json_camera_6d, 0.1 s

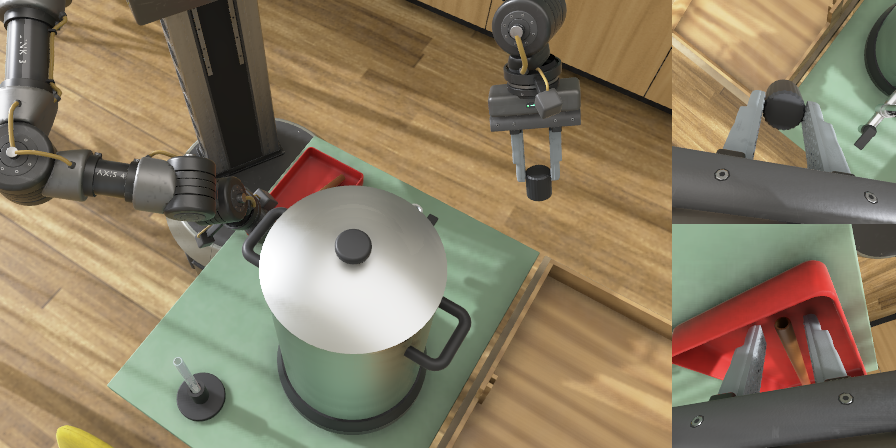R -110 1 1259, 36 17 91, -66 -65 39, 34. L 275 -73 924, 20 84 51, -95 3 32, 33. Camera 1108, -2 -50 -86
{"right": {"position": [-0.110, 0.001, 1.259], "rotation": [-0.659, 0.742, 0.121, -0.658, -0.647, 0.385], "gripper": 0.034}, "left": {"position": [0.275, -0.073, 0.924], "rotation": [-0.249, 0.548, -0.798, -0.947, 0.033, 0.319], "gripper": 0.033}}

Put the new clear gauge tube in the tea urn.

{"right": {"position": [-0.110, -0.002, 1.256], "rotation": [-0.659, 0.742, 0.122, -0.658, -0.647, 0.386], "gripper": 0.034}, "left": {"position": [0.275, -0.073, 0.924], "rotation": [-0.250, 0.548, -0.798, -0.947, 0.033, 0.319], "gripper": 0.024}}
